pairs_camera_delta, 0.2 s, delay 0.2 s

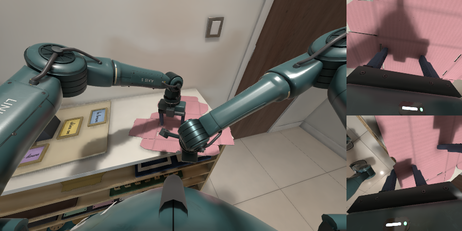R 57 133 478, 4 42 91, 10 -91 41, 41. L -6 41 569, -2 79 62, 98 14 -15, 85. Base. Head 0 43. Camera 433, 0 -73 -68

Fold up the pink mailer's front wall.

R: position x=+2 y=-26 z=-8 rotation rx=-3.4 ry=-6.1 rz=+3.0 grip=-1 | L: position x=+0 y=+13 z=+6 rotation rx=-1.4 ry=+0.0 rz=+0.7 | base forward=+0 left=+0 turn_left=+0.0 | head pan=+0.1 tilt=+0.0
